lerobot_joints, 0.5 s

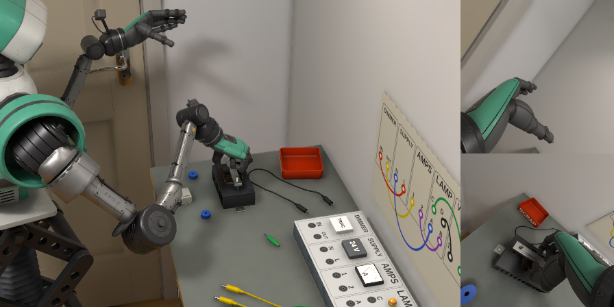R joints 40 31 -40 107 14 -94 57, 533 -161 58, -1 -1 -100, 95 -31 0, 6, tips 18 31 107, 19 61 108, 6 43 67, -10 40 59, -21 40 54. L joints 14 -10 -7 138 -2 -52 67, 522 112 362, 74 -67 -8, -66 -70 -27, 96, tips 15 12 123, 21 -106 124, 4 -106 125, -13 -107 122, -28 -104 102. Torso joints 283. Camera -300 -1540 1242, 42 70 -57, 86 -51 0
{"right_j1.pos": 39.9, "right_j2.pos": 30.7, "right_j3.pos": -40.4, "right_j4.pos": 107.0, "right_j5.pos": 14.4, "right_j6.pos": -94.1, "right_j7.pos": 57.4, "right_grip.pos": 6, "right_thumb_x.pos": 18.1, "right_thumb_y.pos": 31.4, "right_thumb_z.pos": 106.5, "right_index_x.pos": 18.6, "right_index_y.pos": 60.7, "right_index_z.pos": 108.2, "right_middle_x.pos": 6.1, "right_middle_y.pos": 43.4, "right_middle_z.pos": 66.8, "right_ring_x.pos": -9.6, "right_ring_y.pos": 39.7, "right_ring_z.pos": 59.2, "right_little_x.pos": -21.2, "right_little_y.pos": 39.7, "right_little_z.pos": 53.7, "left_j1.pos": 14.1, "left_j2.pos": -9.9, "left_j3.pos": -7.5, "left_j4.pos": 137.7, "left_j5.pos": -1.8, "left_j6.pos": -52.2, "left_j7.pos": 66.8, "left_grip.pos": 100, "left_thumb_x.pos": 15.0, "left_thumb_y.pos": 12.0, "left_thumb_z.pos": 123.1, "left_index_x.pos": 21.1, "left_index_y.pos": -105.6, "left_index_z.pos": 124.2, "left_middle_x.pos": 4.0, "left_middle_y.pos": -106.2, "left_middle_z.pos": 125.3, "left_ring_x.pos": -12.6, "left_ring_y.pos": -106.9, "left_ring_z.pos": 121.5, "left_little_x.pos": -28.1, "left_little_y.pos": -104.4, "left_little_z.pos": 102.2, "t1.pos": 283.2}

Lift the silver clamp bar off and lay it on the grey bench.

{"right_j1.pos": 40.3, "right_j2.pos": 30.6, "right_j3.pos": -40.0, "right_j4.pos": 107.5, "right_j5.pos": 14.8, "right_j6.pos": -95.0, "right_j7.pos": 57.2, "right_grip.pos": 0, "right_thumb_x.pos": 18.7, "right_thumb_y.pos": 39.9, "right_thumb_z.pos": 102.1, "right_index_x.pos": 20.0, "right_index_y.pos": 50.7, "right_index_z.pos": 103.5, "right_middle_x.pos": 6.1, "right_middle_y.pos": 44.4, "right_middle_z.pos": 63.0, "right_ring_x.pos": -10.6, "right_ring_y.pos": 41.5, "right_ring_z.pos": 56.5, "right_little_x.pos": -21.2, "right_little_y.pos": 40.7, "right_little_z.pos": 52.2, "left_j1.pos": 14.0, "left_j2.pos": -9.9, "left_j3.pos": -7.5, "left_j4.pos": 137.8, "left_j5.pos": -1.8, "left_j6.pos": -52.2, "left_j7.pos": 66.8, "left_grip.pos": 100, "left_thumb_x.pos": 15.0, "left_thumb_y.pos": 11.9, "left_thumb_z.pos": 123.1, "left_index_x.pos": 21.1, "left_index_y.pos": -105.6, "left_index_z.pos": 124.2, "left_middle_x.pos": 4.0, "left_middle_y.pos": -106.2, "left_middle_z.pos": 125.3, "left_ring_x.pos": -12.6, "left_ring_y.pos": -106.9, "left_ring_z.pos": 121.5, "left_little_x.pos": -28.1, "left_little_y.pos": -104.4, "left_little_z.pos": 102.2, "t1.pos": 283.2}
